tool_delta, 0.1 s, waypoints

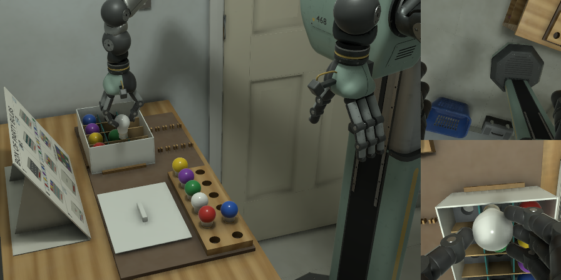R -248 835 1537, 0 100 -1, -95 0 -32, 40, tips 0 -27 145, 23 22 146, 0 30 147, -23 23 145. L 248 566 990, 0 100 0, -55 0 84, 126, tips 0 76 145, 23 -74 147, 0 -74 147, -23 -74 147. Base. Camera 1014, 0 51 86, 100 0 0

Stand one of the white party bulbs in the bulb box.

R486506517500500508485t500506498i500499500m500492499r500500500 L500499501500500500500 B500500500
